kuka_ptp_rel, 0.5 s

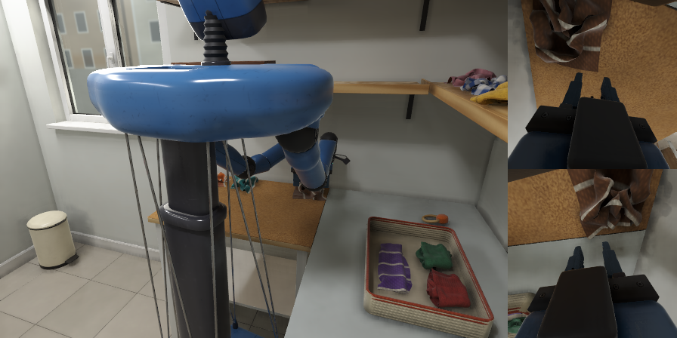R joints -5 43 67 1 -103 -98, 687 -155 873, 10 3 -99, 96 24 11, 38. L joints -24 44 64 -4 -103 -53, 646 -21 873, 11 3 -99, -97 -24 -11, 37. Torso joints 602. Base. Camera -690 -493 1460, 83 44 -35, 46 -89 -2

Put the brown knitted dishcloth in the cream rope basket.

R: PTP_REL {A1 -0.35, A2 0.74, A3 -5.38, A4 -0.24, A5 3.22, A6 -3.29}
L: PTP_REL {A1 0.82, A2 0.29, A3 -4.34, A4 1.13, A5 2.97, A6 1.18}
